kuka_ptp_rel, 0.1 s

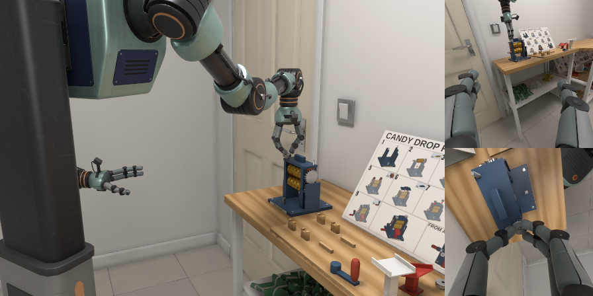R joints 48 -1 52 -1 -100 -129, 647 -228 1035, 0 0 -100, -64 77 0, 10, tips 0 -15 145, 12 12 146, -12 13 146. L joints -12 24 63 -54 79 132, 372 226 931, 44 -90 -2, -88 -43 -19, 126, tips 0 75 145, 12 -74 147, -12 -74 147. Torso joints 886. Base. Camera -523 -693 1339, 83 51 -23, 52 -85 -2

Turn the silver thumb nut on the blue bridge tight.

R: PTP_REL {A1 -0.12, A2 0.00, A3 0.19, A4 0.01, A5 -0.05, A6 11.78}
R: GRIP(11.0)
R: SET_index({index_x 0.0, index_y 1.0, index_z 0.0})
